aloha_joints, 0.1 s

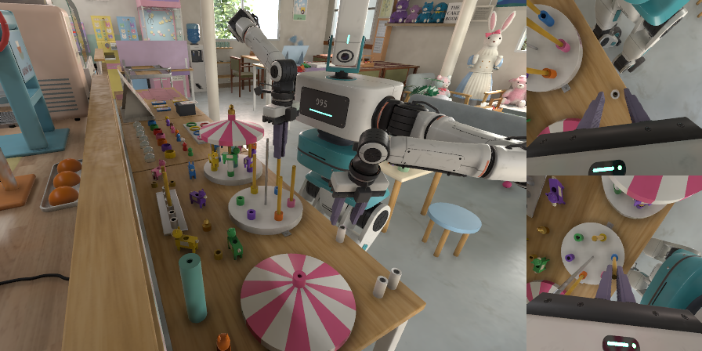R joints 140 16 -112 120 -47 66 -19, 290 -30 181, 0 0 -100, -97 -23 0, 11. L joints 98 79 -97 136 -75 83 -66, 275 246 79, -14 -22 -97, -85 52 0, 47. Torso joints 298. Base. Camera 826 596 549, -53 -70 -48, -81 59 2
[1.718, 1.381, -1.700, 2.367, -1.301, 1.453, -1.149, 0.36, 2.441, 0.273, -1.952, 2.087, -0.829, 1.154, -0.324, 0.08, 0.298, 0.000, 0.000, 0.000]

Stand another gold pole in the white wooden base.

[1.701, 1.383, -1.710, 2.364, -1.321, 1.439, -1.157, 0.36, 2.432, 0.264, -1.960, 2.098, -0.843, 1.135, -0.311, 0.00, 0.298, 0.000, 0.000, 0.000]
